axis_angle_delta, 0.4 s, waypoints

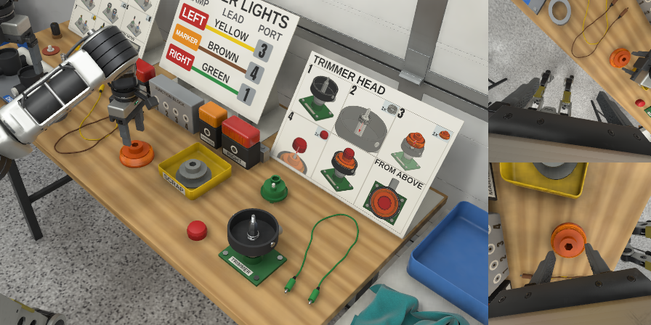R 468 -304 83, 0 0 -100, -99 12 0, 56. L 398 -66 296, 0 0 -100, 0 -100 0, 110. Camera -535 -872 981, 72 19 -67, 26 -97 0

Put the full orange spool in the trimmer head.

right position: 0.3 0.2 -4.0; rotation: 0.81 -0.54 -0.22 0.4
left position: 0.0 0.0 0.0
